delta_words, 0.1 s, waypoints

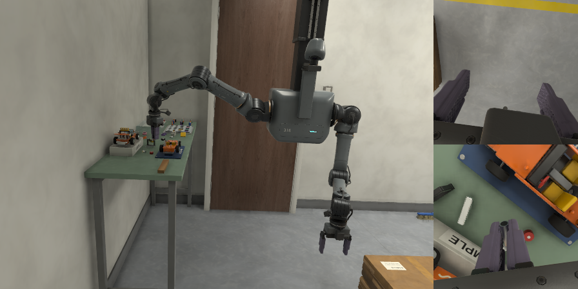R -338 388 1637, 1 100 8, 76 4 -65, 10. L 549 742 1121, 0 100 0, -100 0 4, 94. Base. Camera 1325, 1 25 97, 100 -5 0

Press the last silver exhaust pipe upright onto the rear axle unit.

R right 31 up 17 near 24 tipaway 20 ccw 3 tipright 13 close 10 L up 1 near 1 B500500500
